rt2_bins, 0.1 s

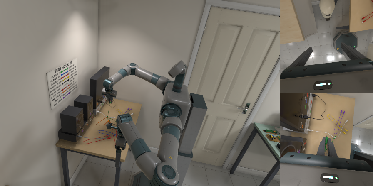R 602 -231 1060, 0 -41 -91, -100 2 -1, 10. L 332 422 1115, 0 0 -100, 0 -100 0, 128. Base. Camera 209 1126 1918, 8 -88 -46, -98 -16 13

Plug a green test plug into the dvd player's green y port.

0 130 130 149 122 126 140 254 128 128 128 128 128 128 0 128 128 128
